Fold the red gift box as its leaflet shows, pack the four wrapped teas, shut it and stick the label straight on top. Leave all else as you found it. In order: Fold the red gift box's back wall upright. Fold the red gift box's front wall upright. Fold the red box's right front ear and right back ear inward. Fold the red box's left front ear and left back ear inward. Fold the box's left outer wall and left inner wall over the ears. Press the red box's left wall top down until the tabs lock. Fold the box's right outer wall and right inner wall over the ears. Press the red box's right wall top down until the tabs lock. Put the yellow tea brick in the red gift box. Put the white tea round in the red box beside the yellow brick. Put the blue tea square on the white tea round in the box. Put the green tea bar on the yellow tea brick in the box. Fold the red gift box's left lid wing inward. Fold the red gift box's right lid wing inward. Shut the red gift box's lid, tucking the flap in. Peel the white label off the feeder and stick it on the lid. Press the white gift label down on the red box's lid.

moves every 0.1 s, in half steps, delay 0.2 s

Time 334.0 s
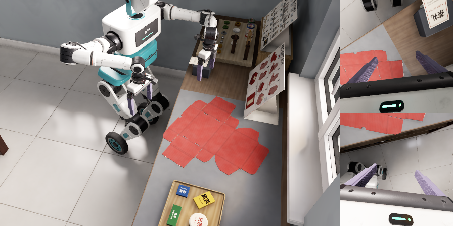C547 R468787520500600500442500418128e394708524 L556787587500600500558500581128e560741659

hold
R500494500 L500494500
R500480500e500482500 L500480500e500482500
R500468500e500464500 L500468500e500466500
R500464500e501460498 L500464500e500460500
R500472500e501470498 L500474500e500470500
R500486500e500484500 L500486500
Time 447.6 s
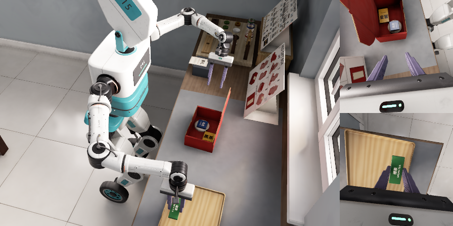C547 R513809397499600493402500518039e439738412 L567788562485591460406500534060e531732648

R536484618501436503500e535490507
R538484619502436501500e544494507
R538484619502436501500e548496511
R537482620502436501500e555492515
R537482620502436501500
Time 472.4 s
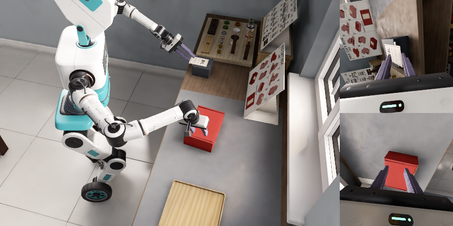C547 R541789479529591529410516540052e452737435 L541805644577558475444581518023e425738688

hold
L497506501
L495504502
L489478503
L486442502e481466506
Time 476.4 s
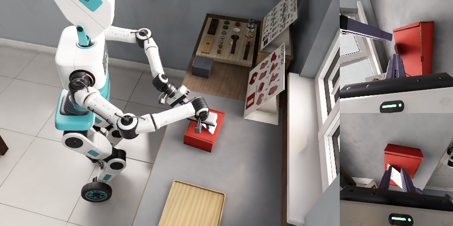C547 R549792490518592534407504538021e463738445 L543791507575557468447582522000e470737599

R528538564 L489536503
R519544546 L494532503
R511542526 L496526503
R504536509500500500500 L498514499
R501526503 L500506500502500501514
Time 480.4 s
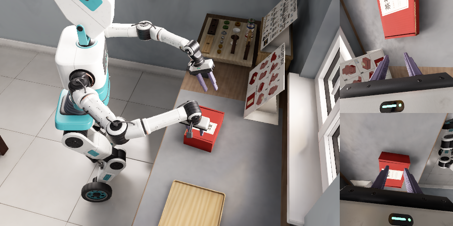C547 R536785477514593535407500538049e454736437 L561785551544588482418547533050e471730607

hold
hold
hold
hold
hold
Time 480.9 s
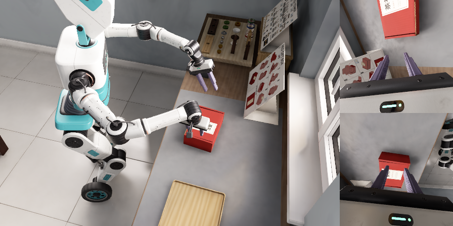C547 R536785477515593535407500538049e454736437 L561785551544588482418547533050e471730607

done
